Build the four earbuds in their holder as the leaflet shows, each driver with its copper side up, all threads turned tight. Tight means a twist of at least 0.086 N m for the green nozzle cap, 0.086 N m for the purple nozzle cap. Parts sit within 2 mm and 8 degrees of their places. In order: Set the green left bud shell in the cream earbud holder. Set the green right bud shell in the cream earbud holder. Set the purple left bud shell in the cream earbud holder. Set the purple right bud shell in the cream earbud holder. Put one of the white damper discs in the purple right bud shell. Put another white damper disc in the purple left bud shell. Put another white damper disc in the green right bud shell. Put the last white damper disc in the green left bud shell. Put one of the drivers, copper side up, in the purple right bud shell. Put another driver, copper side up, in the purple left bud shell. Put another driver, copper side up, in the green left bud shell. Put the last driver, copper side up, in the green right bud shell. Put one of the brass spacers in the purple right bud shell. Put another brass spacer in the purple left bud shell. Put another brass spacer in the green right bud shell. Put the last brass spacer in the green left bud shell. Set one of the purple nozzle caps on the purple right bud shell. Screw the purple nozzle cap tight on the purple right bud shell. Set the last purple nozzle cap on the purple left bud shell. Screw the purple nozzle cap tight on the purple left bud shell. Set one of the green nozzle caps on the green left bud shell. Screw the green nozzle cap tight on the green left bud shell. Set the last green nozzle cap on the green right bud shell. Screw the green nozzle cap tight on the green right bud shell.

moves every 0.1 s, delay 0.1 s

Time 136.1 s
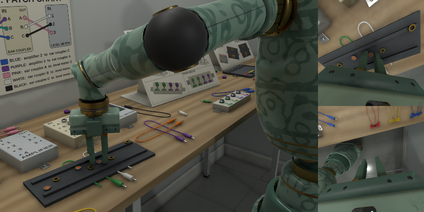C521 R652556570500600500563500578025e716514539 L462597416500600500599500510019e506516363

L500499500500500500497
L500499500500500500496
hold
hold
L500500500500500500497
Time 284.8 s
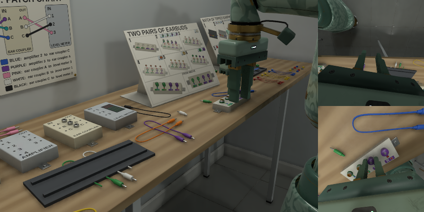C521 R570594532500600500588500547019e599495583 L544556411500600500422500437029e590504356

R501500500500500501510
R501500500500500500507
hold
hold
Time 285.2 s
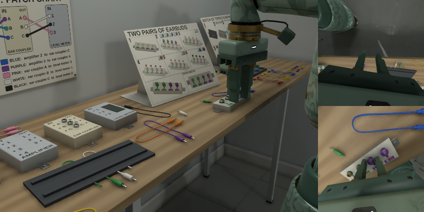C521 R570594532500600500588500547026e599495583 L544556411500600500422500437029e590504356

R500500500500487501500
R500500500500463501500
R500499500500447501500
R500499500500443501500
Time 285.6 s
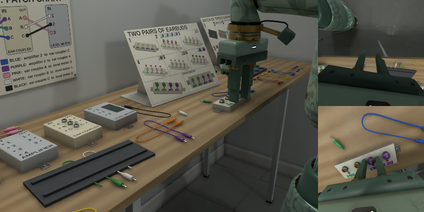C521 R570594532500600500557500582026e599498584 L544556411500600500422500437029e590504355

R500499500499442501500
R501500500499442501500
R501500500500442501500
R500500499500442501500
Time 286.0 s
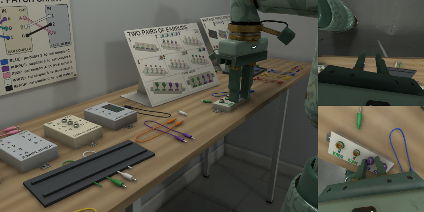C521 R570594532500600500484500599026e601503587 L544556411500600500422500437029e590504356

R500500499500442501500
R500500500500442501500
R501500501500442501500
R500499500499442501500
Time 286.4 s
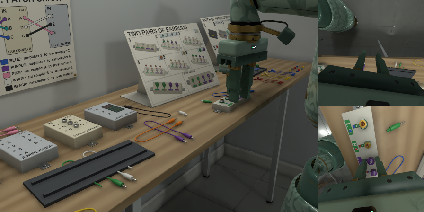C521 R570594532500600500413500550026e602508589 L544556411500600500422500437029e590504356

R500499500499442501500
R501500500500442501500e503508503
R501500500500442502500
R500500499500442502500
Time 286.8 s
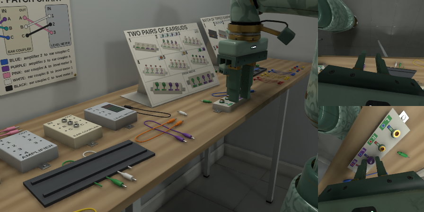C521 R570594532500600500406500465026e603512591 L544556411500600500422500437029e590504356

R500500500500442501500
R500500500500442501500
R500500500499442501500
R501499500499442501500
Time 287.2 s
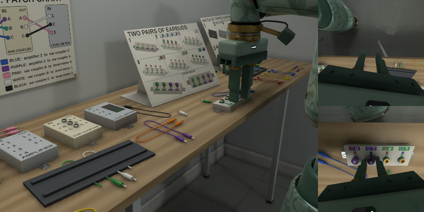C521 R570594532500600500468500405026e605517592 L544556411500600500422500437029e590504356

R501499500500443501500
R500500500500442501500
R500500500500442501500e502507501
R501500500500442502500
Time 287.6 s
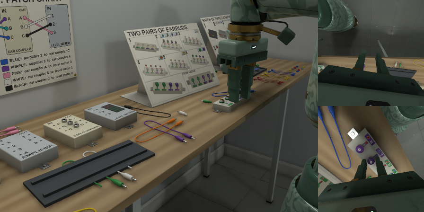C521 R570594532501600500553500415026e606522592 L544556411500600500422500437029e590504355

R501500500499455501500
R500500500499479500500
R500499500500495500500
hold
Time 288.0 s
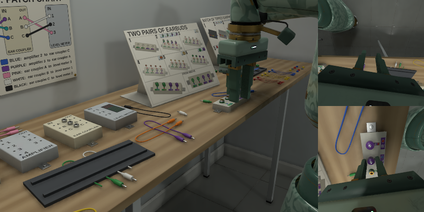C521 R570594532500600500588500453026e607524593 L544556411500600500422500437029e590504355

hold
R500500500
R500500500500500500484
hold
hold
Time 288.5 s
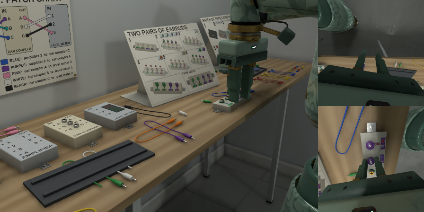C521 R570594532500600500588500453019e607524593 L544556411500600500422500437029e590504356

hold
R500499500500504500500
R500499500500525500500
R500500500500547500500
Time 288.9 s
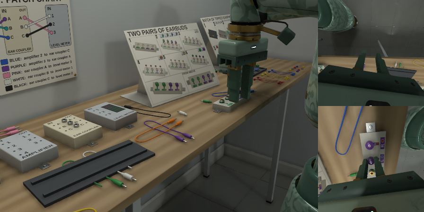C521 R570594532500600500584500446019e607524593 L544556411500600500422500437029e590504356

R500500500500556499500
R501500500500558499500
R500499500500558499500
R500499500500558499500
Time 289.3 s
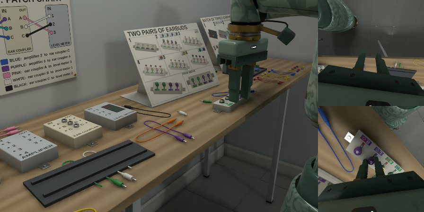C521 R570594532500600500516500401019e606520592 L544556411500600500422500437029e590504356

R500500500501558499500
R501500499501558499500
R501500500500558499500
R500500500500558499500
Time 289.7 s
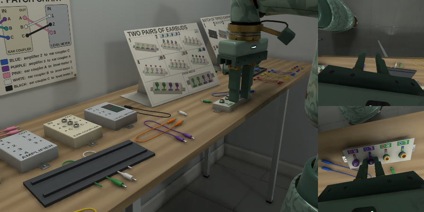C521 R570594532499600500434500425019e604516591 L544556411500600500422500437029e590504356

R500500500500558498500
R500500500500558499500
R500500500500558499500
R500500500500558499500
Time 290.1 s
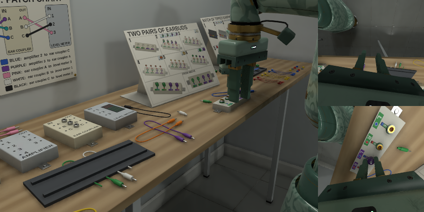C521 R570594532500600500400500504019e603512590 L544556411500600500422500437029e590504356

R500500500500558499500
R501500500500558499500
R500500500500558499500
R500500500500558499500
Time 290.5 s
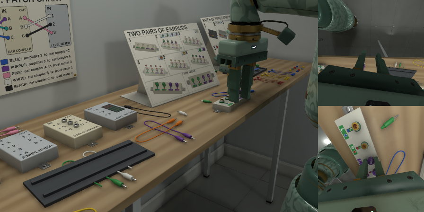C521 R570594532500600500449500586019e601506588 L544556411500600500422500437029e590504356

R500500500500558499500
R500500500500558499500
R500500500500558499500
R500500500500558499500
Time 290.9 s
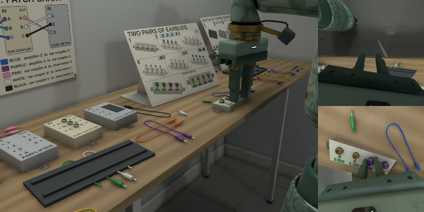C521 R570594532500600500523500597019e601502587 L544556411500600500422500437029e590504356

R500500500500558499500
R500500500501554499500
R500500500501533500500
R500500500500511500500
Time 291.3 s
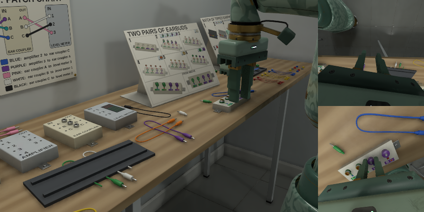C521 R570594532500600500586500550019e599497584 L544556411500600500422500437029e590504356

hold
hold
R500500500500500500510
R500500500500500500507
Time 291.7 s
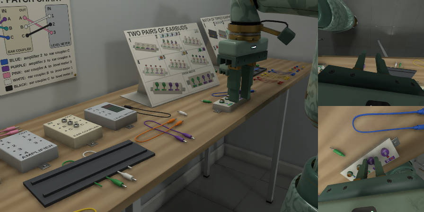C521 R570594532500600500588500547020e599497583 L544556411500600500422500437029e590504356

hold
hold
R501500500500496501500
R501500500500476501500
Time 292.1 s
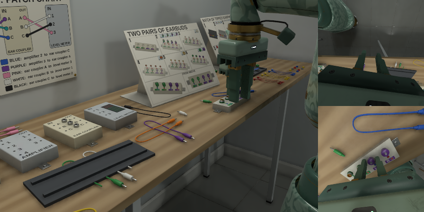C521 R569594532500600500588500547026e599497583 L544556411500600500422500437029e590504356

R501499500500454501500
R500499500500444501500
R500500500500442501500e502510505
R500500500500442501500
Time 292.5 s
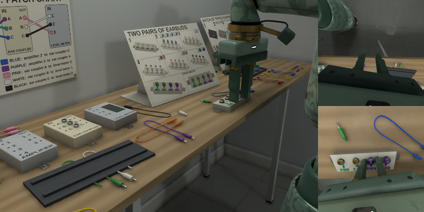C521 R570594532500600500538500592026e600500586 L544556411500600500422500437029e590504355

R501499500500442501500
R501499500499442501500
R500500500500442501500
R500500500500442501500
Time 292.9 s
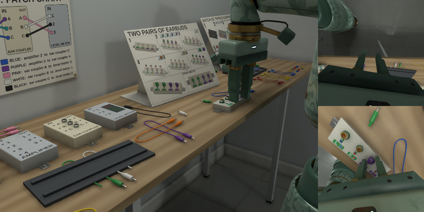C521 R570594532500600500453500588026e601505588 L544556411500600500422500437029e590504356

R501500500500442501500
R501500500500442501500
R501500500500442501500
R500499500500442501500
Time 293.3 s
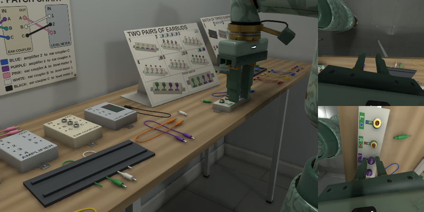C521 R570594532500600500402500519026e603510590 L544556411500600500422500437029e590504356

R500499500500442501500
R501500500499442501500e502508501
R500500499499442501500
R500500500500442501500
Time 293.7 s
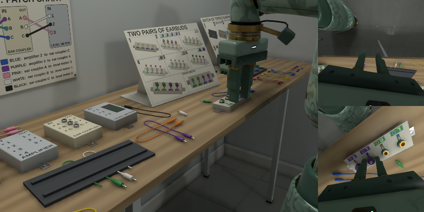C521 R570594532500600500423500436026e604514591 L544556411500600500422500437029e590504356

R501499500500442502500
R501499500499442502500
R500500500500442501500
R500500500500442501500
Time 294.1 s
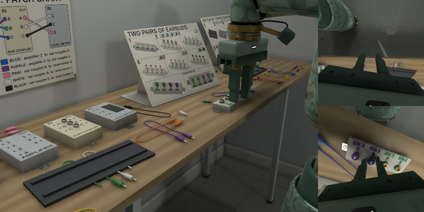C521 R570594532500600500511500401026e605520592 L544556411500600500422500437029e590504356

R501500500500442501500
R501500500500442501500
R500499500499446501500
R500500500499467501500
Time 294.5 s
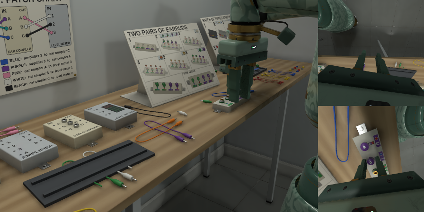C521 R570594531500600500577500436026e606523592 L544556411500600500422500437029e590504356

R500500500500489500500
hold
R501499500500500500500
hold
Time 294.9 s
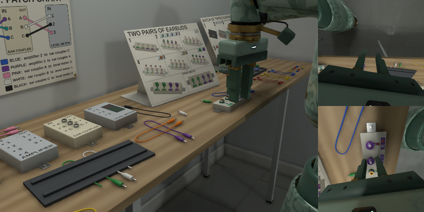C521 R570594531500600500588500453026e607524592 L544556411500600500422500437029e590504356

hold
R499500500
R499500500500500500484
hold
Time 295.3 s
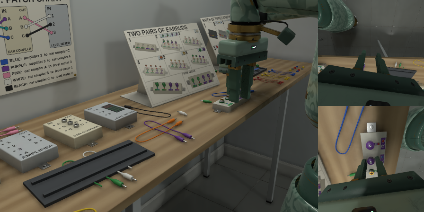C521 R570594532500600500588500453026e607524593 L544556411500600500422500437029e590504356

hold
hold
R500500500500504500500
R500500500500525500500
R500500500500547500500
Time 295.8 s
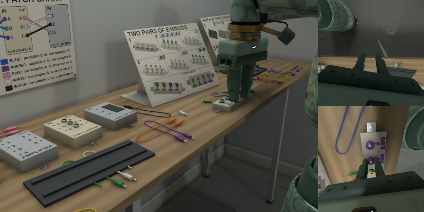C521 R570594532500600500584500446019e607524593 L544556411500600500422500437029e590504356

R500500500501556499500
R500500500501557499500
R500500500500558499500
R500500500500558499500
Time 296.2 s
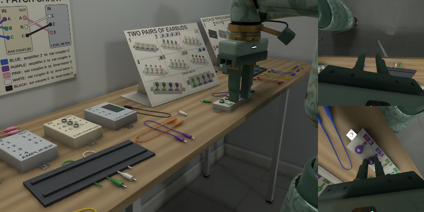C521 R570594532500600500527500404019e606521592 L544556411500600500422500437029e590504356

R500500500500558499500
R500500500501558499500
R501500500501558499500
R501500500500558499500
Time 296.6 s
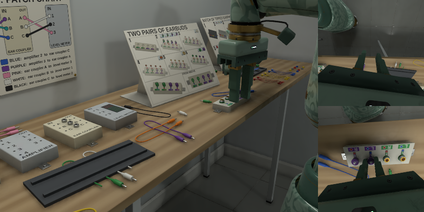C521 R570594532500600500443500418019e604517591 L544556411500600500422500437029e590504356

R500500500500558499500
R500500500500558499500
R500500500500558499500
R500500500500558499500
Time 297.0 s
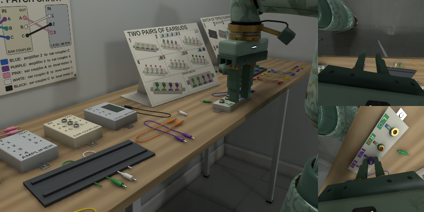C521 R570594532500600500400500503019e603511590 L544556411500600500422500437029e590504356

R500500500500558499500e496486495
R500500499500559499500
R500500499500559499500
R500500499500558499500
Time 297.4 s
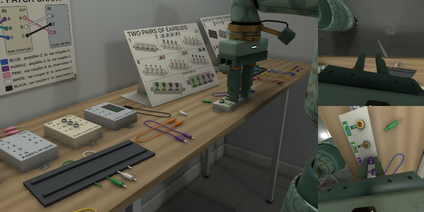C521 R570594532500600500431500572019e602506589 L544556411500600500422500437029e590504356

R500500500500558499500
R500500500500559499500
R500500499500559499500
R500500499500559499500
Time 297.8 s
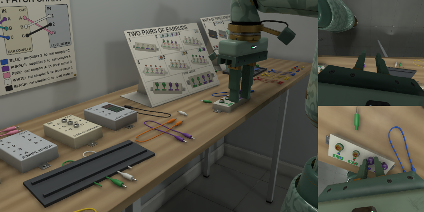C521 R570594532500600500512500599019e600501586 L544556411500600500422500437029e590504356

R500500499500559500500
R500500500500555500500
R500500500500534500500
R500500500500512500500
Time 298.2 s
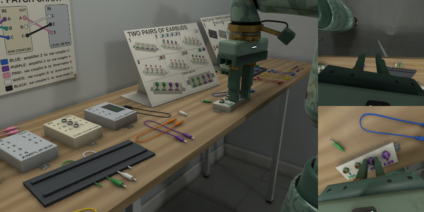C521 R570594532500600500583500556020e599496583 L544556411500600500422500437029e590504356

hold
R500500500500501500500
R500500500500502500500
R500500500500508500500
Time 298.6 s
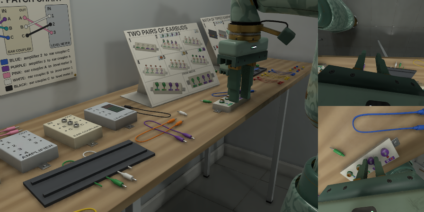C521 R570594532500600500588500547019e599496583 L544556411500600500422500437029e590504355

R500500500500513500500
R500500500500510500500
hold
hold
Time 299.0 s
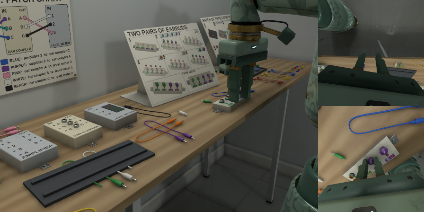C521 R570594532500600500593500536019e599495582 L544556411500600500422500437029e590504356

R500500500500501500510
hold
hold
hold
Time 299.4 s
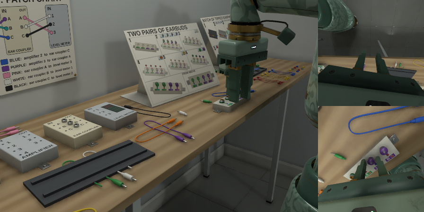C521 R570594532500600500594500535029e599495582 L544556411500600500422500437029e590504355

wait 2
R500488500500500500503
R501476503501499500500
R502471515
R503472528502498501500
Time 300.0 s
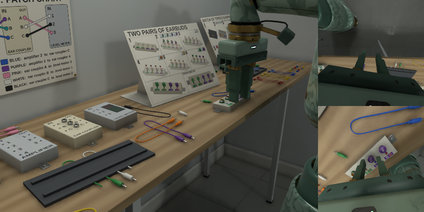C521 R570589533500600501594500535032e600491583 L544556411500600500422500437029e590504356

R504480540502498501500
R505488548502498501500
R505495551502498501500
R504498552503498501500e532512533
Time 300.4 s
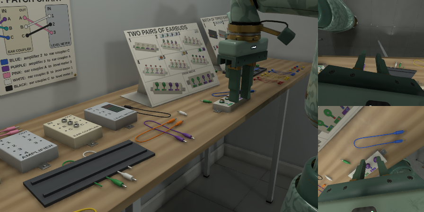C521 R571580549498600503593501538032e611485594 L544556411500600500422500437029e590504356

R504500553503498501500e535523533
R504500553503498501500e537522530
R504500553503498501500
R504500552503497501500e532514518
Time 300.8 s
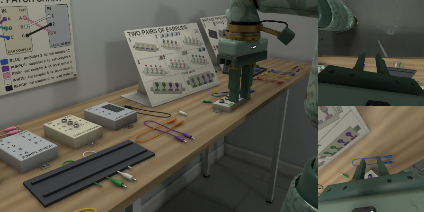C521 R574579572497600506591501541032e627492608 L544556411500600500422500437029e590504355

R503500552503497501500e531518516
R502500553503498502500e528513512
R502500553503498502500
R502500553503498502500
